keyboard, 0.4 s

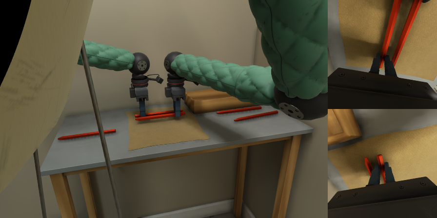R 37 370 871, 0 100 0, 19 0 -98, 14. L -107 368 879, 0 100 0, 19 0 -98, 14. Base. Camera 400, -2 37 93, 100 5 0

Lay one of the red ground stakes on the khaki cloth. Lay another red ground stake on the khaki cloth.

R> d1 f13 z15 L> f12 e1 z15
